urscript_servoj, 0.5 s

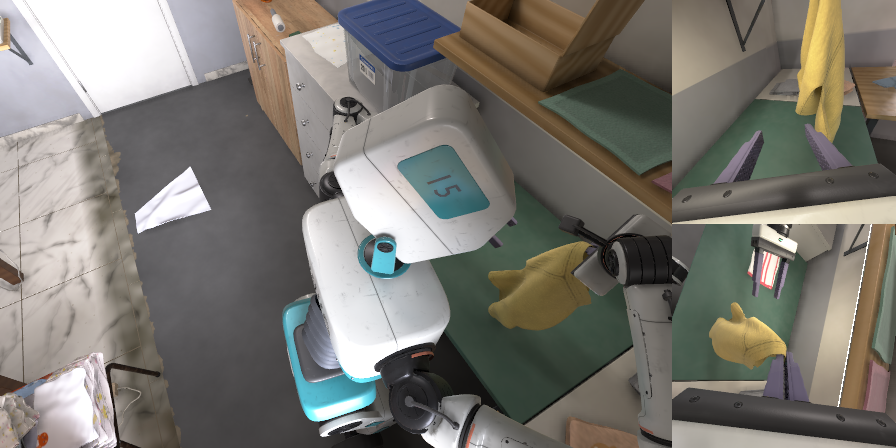R joints 122 47 -75 110 104 -83 -43, 458 -106 837, 51 39 -76, 74 25 63, 4. L joints 86 72 -90 132 79 -26 8, 458 88 629, 49 -74 -47, -83 -55 0, 76. Torso joints 286. Base. Camera -99 -321 1452, 14 57 -81, 96 -29 -4
servoj([2.1218, 0.8286, -1.3032, 1.9156, 1.8095, -1.4438, -0.7465]) # right
rq_move(248) # right
servoj([1.5069, 1.2493, -1.5737, 2.3011, 1.3834, -0.4576, 0.1474]) # left
rq_move(103) # left
set_torso([0.286])
set_base([0.000, 0.000, 0.0000])

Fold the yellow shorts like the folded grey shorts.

servoj([2.1530, 0.7768, -1.3275, 1.8530, 1.8473, -1.5068, -0.4255]) # right
rq_move(243) # right
servoj([1.5268, 1.2676, -1.5593, 2.2953, 1.4804, -0.4745, 0.0700]) # left
